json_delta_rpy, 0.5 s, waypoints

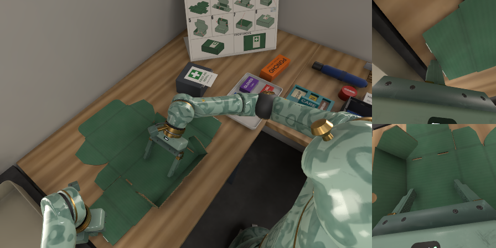R 544 2 18, 1 65 -76, 100 -1 0, 96. L 557 271 15, 0 6 -100, -72 -70 -4, 0. Base. Camera 261 198 724, 36 -44 -82, -80 -60 -2

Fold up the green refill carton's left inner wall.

{"right": {"position": {"x": 1.7, "y": 2.2, "z": -12.2}, "rotation": {"roll": -0.6, "pitch": -0.3, "yaw": 0.2}}, "left": {"position": {"x": 0.9, "y": -21.6, "z": 40.5}, "rotation": {"roll": -2.8, "pitch": 0.2, "yaw": -2.7}}, "base": {"forward": 0.0, "left": -0.1, "turn_left": 0.0}}
